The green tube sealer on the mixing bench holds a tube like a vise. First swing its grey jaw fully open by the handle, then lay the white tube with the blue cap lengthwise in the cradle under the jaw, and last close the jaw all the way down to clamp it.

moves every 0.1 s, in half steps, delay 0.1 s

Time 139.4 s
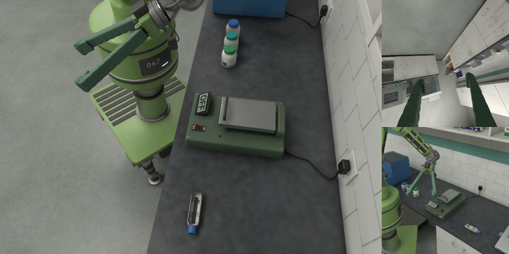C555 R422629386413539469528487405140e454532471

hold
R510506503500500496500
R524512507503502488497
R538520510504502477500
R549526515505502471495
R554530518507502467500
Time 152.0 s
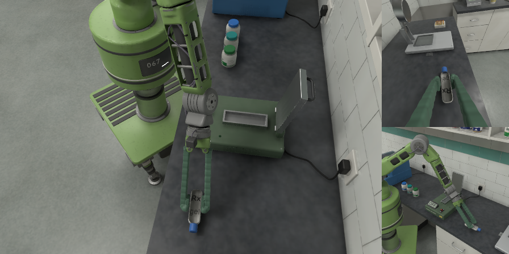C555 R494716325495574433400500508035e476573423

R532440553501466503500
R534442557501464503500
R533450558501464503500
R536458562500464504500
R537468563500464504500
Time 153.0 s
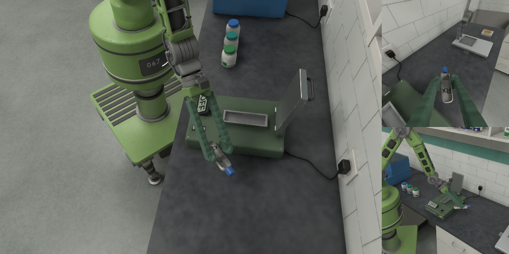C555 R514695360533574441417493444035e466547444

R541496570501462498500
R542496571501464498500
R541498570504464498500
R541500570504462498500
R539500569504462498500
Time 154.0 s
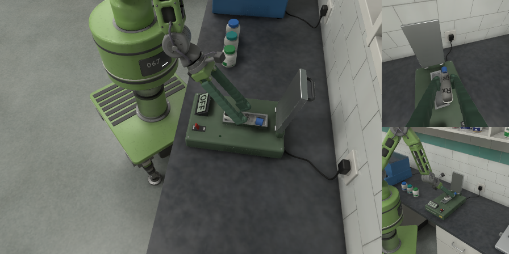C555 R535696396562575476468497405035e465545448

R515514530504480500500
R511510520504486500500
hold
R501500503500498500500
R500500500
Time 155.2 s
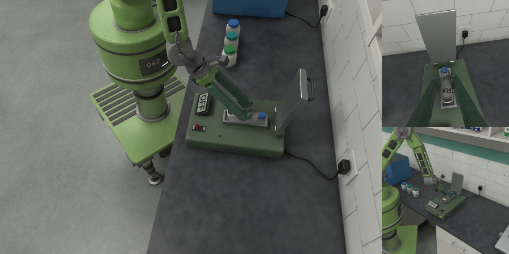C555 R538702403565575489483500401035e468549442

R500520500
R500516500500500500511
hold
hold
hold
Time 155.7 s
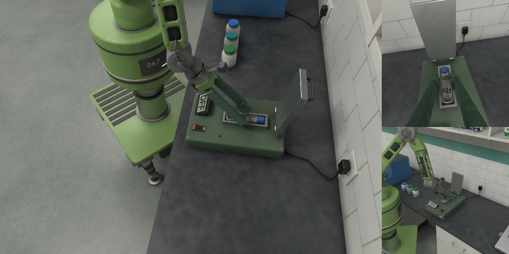C555 R538707403565575489483500401035e470553439

hold
hold
hold
hold
R500474500500500500504
R502446501502500501515
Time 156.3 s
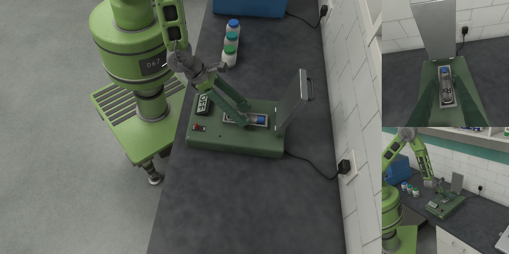C555 R538707403565575489483500401046e470553439

R512422500502498504500
R525408496501498505526
R536402493501498505500
R541402494501498505523
R544406491501500505500
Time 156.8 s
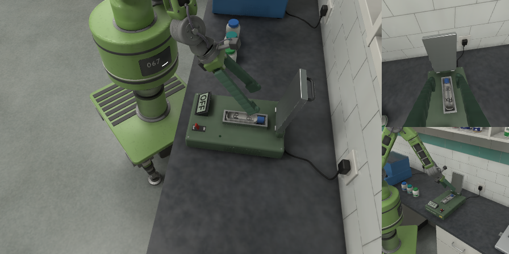C555 R544683403562578491484501401076e463540455

R552412491501500505517
R562418489501500505500
R569424489501500505518
R579434488502500508500
R584444486501502510508
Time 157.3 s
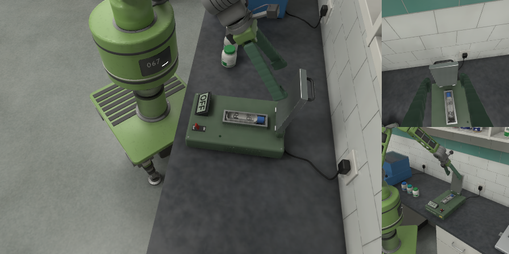C555 R559661400558581491484500401102e463535467

R590472485500502512500
R590498485501500510500
R574520487503500511500
R551530492501500510500
R525538496500500507500
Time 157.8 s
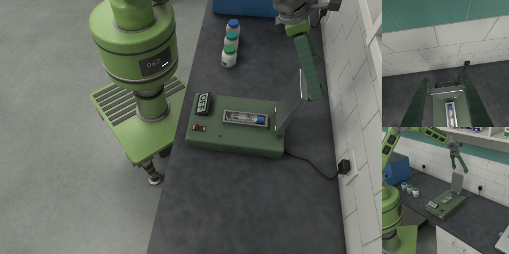C555 R583657396546589493484500401110e478543461

R505544499500502507472
R496542500500502507500
R494534503501500505500
R494520503
hold
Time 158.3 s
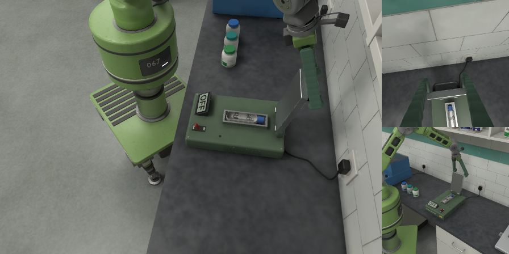C555 R584667396540592494483500401109e485549458

hold
hold
hold
hold
R476494505499500497500
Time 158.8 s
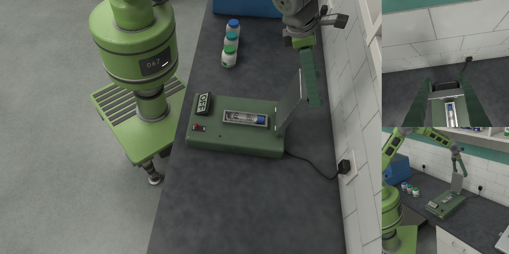C555 R584667396539592494484500401092e485549457

R453486510499500495500
R427484514498500492500
R418488515499500490500
R415498515500500493500
R415506515500500496500
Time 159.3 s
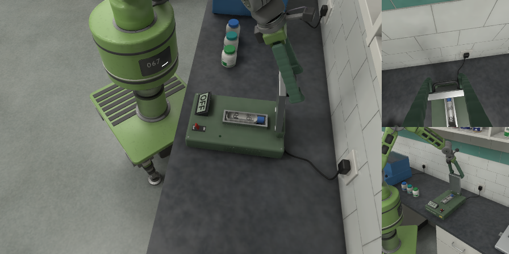C555 R568664399547588492484500401091e473541463

R418516515500500496500
R420524514501500494500
R422532515501500494500
R427540514502498497500
R432548514501498498500
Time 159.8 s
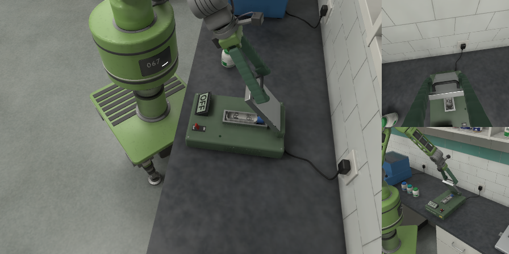C555 R545670402553584490483499401091e460534467

R437556512501498498500
R443564511501500498500
R450568510501500498500
R461564507
R471556506502500501500
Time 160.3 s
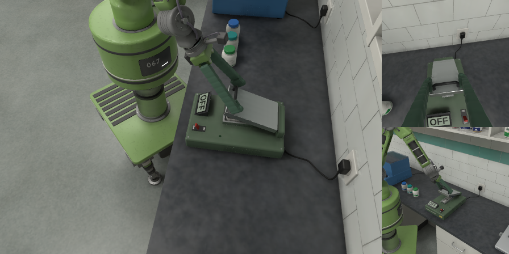C555 R529686405557582490484499401091e458536460

R481544505503500499500
R488532505501500498500
R494522503501500498500
R495516504501500498500
R496512502501500498500
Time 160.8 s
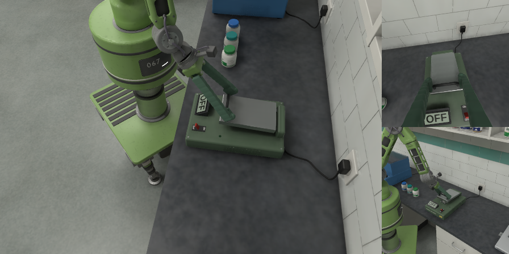C555 R525696406559580490484500401091e459541451

R496508502501500498500
R498506503501500498500
R498508503501500498500
R498508503
R498508503
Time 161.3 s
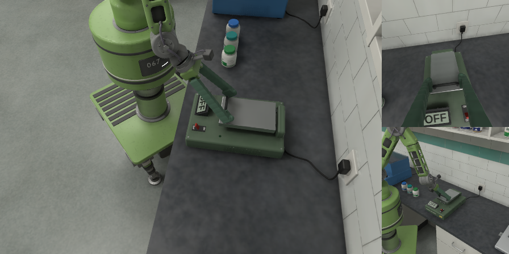C555 R525698406561579490484500401091e459543447

hold
hold
R500500500500500500500
hold
R500500500
hold
R500500500
hold
hold
hold
R500500500500500500512
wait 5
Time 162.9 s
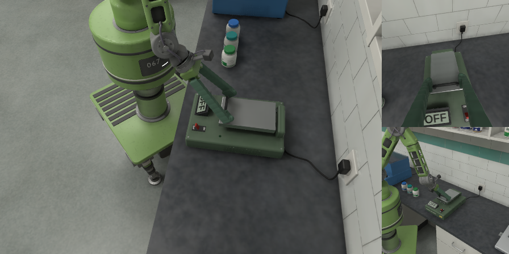C555 R524698406561579490484500401091e459544447

hold
hold
R500500500500500500537
R492488502
R478470506
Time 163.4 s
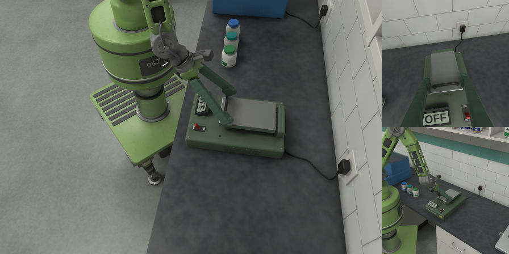C555 R524698406561579490484500401107e459544447

R465444508
R461420507
R462416506
R466424506
R475440504
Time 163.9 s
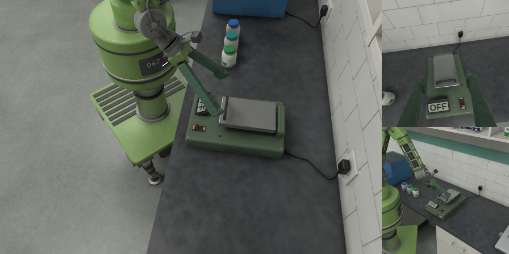C555 R516682407561579489484499401140e449534463

R482456503
R490474501
hold
R500500500
hold
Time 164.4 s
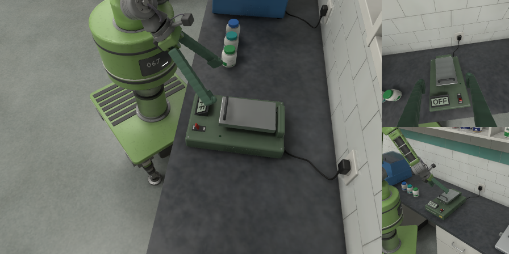C555 R511671408561579490484500401140e444530474

hold
hold
hold
hold
hold
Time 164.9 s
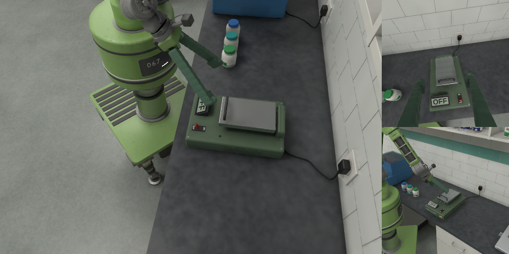C555 R511671408561579490484500401140e444530473

hold
hold
hold
hold
hold
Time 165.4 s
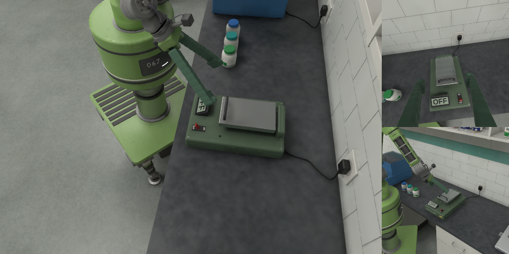C555 R511671408561579490484500401140e444530473

done
